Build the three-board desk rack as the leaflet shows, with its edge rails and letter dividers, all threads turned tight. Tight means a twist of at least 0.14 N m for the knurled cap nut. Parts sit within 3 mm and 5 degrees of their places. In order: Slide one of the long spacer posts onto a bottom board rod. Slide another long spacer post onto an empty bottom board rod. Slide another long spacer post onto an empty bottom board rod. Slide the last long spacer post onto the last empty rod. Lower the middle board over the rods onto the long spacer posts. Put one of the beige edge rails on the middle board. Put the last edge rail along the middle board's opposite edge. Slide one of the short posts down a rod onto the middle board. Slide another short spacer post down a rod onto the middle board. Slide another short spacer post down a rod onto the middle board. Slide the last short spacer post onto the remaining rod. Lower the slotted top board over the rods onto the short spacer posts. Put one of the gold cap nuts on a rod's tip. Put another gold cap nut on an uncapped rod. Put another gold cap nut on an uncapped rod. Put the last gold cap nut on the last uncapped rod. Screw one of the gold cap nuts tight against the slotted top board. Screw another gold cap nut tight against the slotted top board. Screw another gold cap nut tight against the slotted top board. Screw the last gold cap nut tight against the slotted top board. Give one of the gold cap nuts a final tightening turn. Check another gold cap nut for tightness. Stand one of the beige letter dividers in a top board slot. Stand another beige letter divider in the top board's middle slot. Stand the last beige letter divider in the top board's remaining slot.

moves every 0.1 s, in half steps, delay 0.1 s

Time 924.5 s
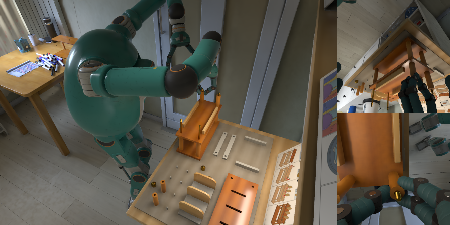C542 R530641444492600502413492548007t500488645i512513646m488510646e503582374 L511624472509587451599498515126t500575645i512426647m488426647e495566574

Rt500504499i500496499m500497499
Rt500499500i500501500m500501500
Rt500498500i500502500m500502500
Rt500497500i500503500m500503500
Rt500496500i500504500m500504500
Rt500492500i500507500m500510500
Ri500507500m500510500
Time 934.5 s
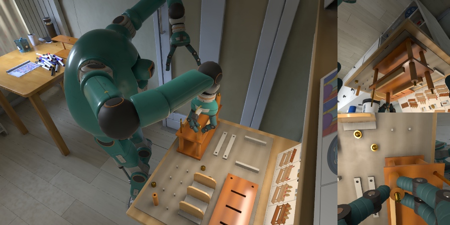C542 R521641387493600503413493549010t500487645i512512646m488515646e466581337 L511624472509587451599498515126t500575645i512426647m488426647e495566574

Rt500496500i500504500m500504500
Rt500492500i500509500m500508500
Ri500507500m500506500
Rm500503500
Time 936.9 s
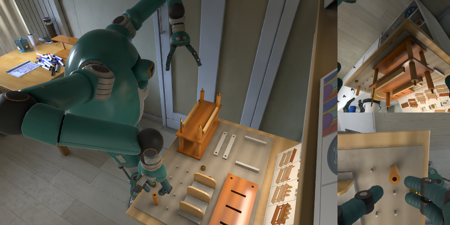C542 R478661339495600503412495548026t500478645i512521646m488522646e413571335 L511624472509587451599498515126t500575645i512426647m488426647e495566574

R502500499
hold
R500502500
R500518500
R500534500
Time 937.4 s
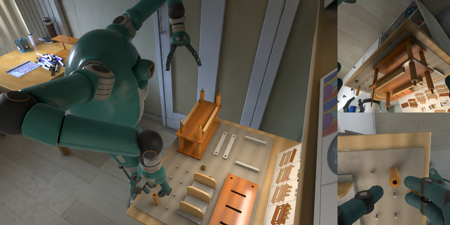C542 R479663339496600502412495548026t500478645i512521646m488522646e413571335 L511624472509587451599498515126t500575645i512426647m488426647e495566574

R500538500
R500532500
R500518500
hold
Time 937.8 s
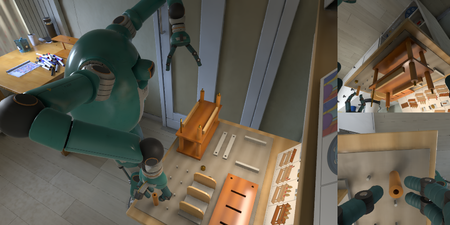C542 R479669339495600502412495548026t500478645i512521646m488522646e417572334 L511624472509587451599498515126t500575645i512426647m488426647e495566574

hold
Rt500503500i500497500m500497500
Rt500504500i500496500m500496500
hold
Rt500504500i500496500m500496500
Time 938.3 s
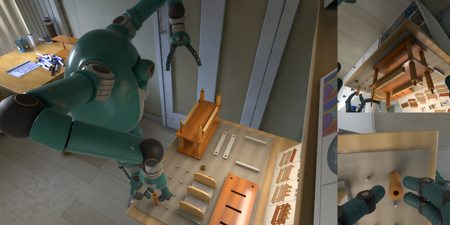C542 R479669339495600502412495548020t500481645i512518646m488519646e417572334 L511624472509587451599498515126t500575645i512426647m488426647e495566574

Rt500504501i500496501m500496501
Ri500496501
Rt500504500i500496500m500496500
Rt500506500i500494500m500494500
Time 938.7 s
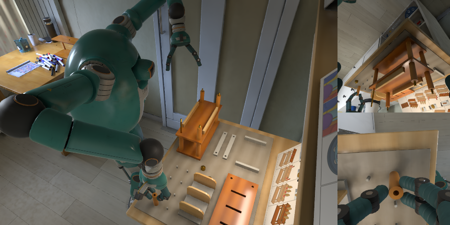C542 R479669339495600502412495548012t500485646i512514647m488515647e416572334 L511624472509587451599498515126t500575645i512426647m488426647e495566574

Rt500503500i500494500m500494500
Rt500503499i500497499m500497499
Rt500510495i500493496m500494496
Rt500517491i500489494m500489494
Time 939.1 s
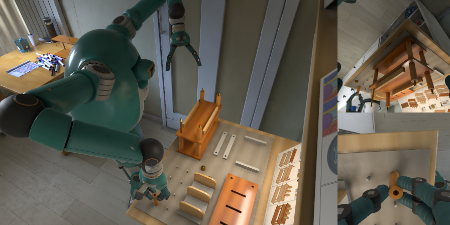C542 R479669339495600502412495548008t500487646i512512647m488512647e416572334 L511624472509587451599498515126t500575645i512426647m488426647e495566574

R500496500t500517491i500488494m500488494
R501474502t500516492i500488495m500488495
R505448509500502500500
R516428537500512500500m500487495
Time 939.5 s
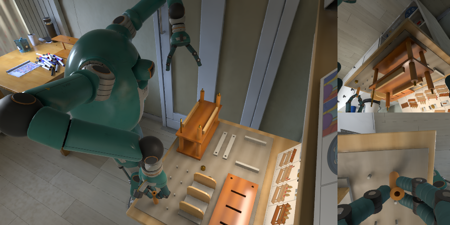C542 R479663339496600502413495548006t500489645i512511646m488512646e414571334 L511624472509587451599498515126t500575645i512426647m488426647e495566574

R530418566503522501500
R539412584503526501500e521510492
R541410589501528504500e535514486
R541410589501528504500
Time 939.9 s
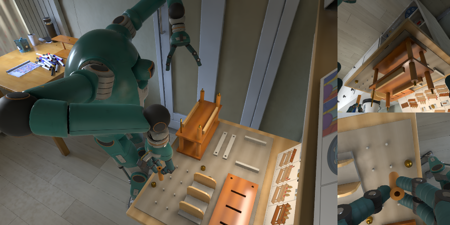C542 R486645355496600503423495563006t500489645i512511646m488512646e417572333 L511624472509587451599498515126t500575645i512426647m488426647e495566574

R540412587503528503500
R541412589503528501500
R541412589503530501500
R539418584503528501500
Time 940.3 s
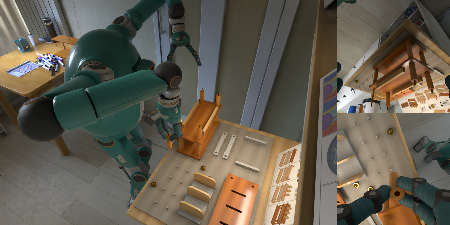C542 R494625374496600504438494578006t500489645i512511646m488512646e433573331 L511624472509587451599498515126t500575645i512426647m488426647e495566574

R536432576501524504500
R532466567501520504500e583496515
R528496562503518501500e568498515
R523516553502514499500e553500514
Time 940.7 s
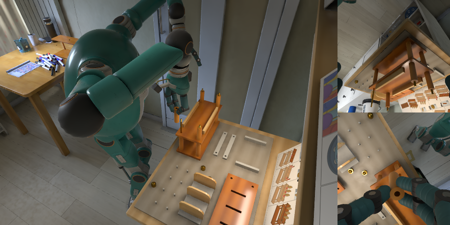C542 R501616389496600505451493587006t500489645i512511646m488512646e451573334 L511624472510587451599497515126t500575645i512426647m488426647e495566574

R519528544501510502500e545504511
R511516524502506499500e519502505
hold
hold
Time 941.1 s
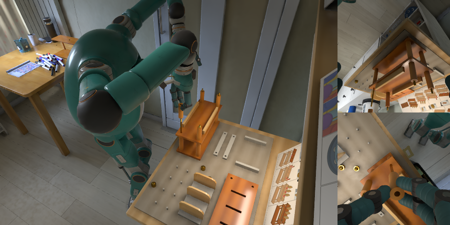C542 R504620395495600506456493589006t500489645i512511646m488512646e457574336 L511624472509587451599498515126t500575645i512426647m488426647e495566574

R500500500500500500500
hold
hold
R500506500499500498500
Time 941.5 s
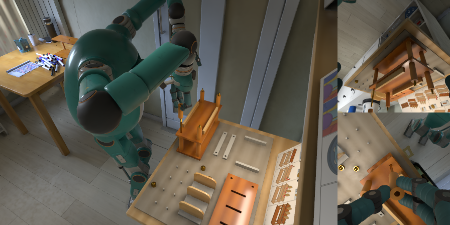C542 R504620395495600506456493589006t500489645i512511646m488512646e457574336 L511624472509587451599498515126t500575645i512426647m488426647e495566574

R500514500
R500518500
R500516500
R500510500
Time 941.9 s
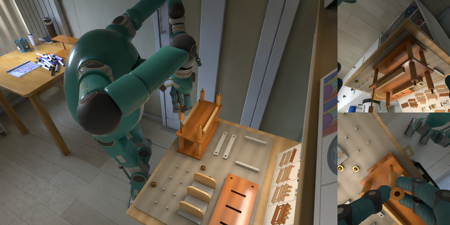C542 R504624395496600506456493589006t500489645i512511646m488512646e457574335 L511624472509587451599498515126t500575645i512426647m488426647e495566574

hold
hold
hold
R500530500
R500558500
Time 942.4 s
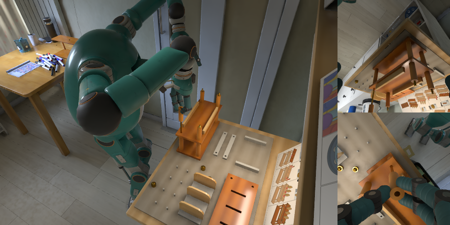C542 R504626395496600506456493589006t500489645i512511646m488512646e457575335 L511624472509587451599498515126t500575645i512426647m488426647e495566574

R499572498
R500568500
R500550500
R500530500
